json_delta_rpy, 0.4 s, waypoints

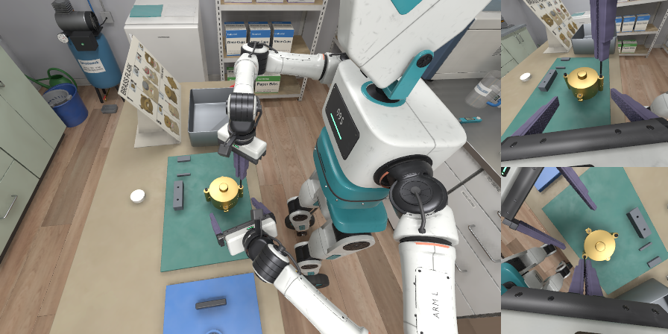R 404 34 1028, 0 0 -100, 79 -61 0, 5. L 428 127 966, 30 -76 -57, -93 -36 -1, 128. Base. Camera 419 445 1615, -6 -60 -80, -100 5 4

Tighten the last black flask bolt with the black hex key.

{"right": {"position": {"x": 0.2, "y": 0.0, "z": 2.1}, "rotation": {"roll": 0.0, "pitch": 0.0, "yaw": 45.7}, "grip": 0.00}, "left": {"position": {"x": -0.1, "y": 0.0, "z": 0.0}}, "base": {"forward": -0.1, "left": 0.0, "turn_left": 0.0}}
